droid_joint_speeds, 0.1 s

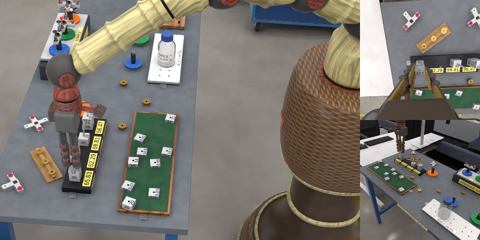R joints -19 61 8 51 0 60 21, 792 268 104, 0 0 -100, -3 -100 0, 27. Torso joints 212. Camera 529 1379 1231, -1 -75 -66, -100 -3 4

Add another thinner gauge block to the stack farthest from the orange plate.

[0.00, 0.03, 0.01, -0.02, 0.00, -0.02, 0.00, 0.86, 0.000]
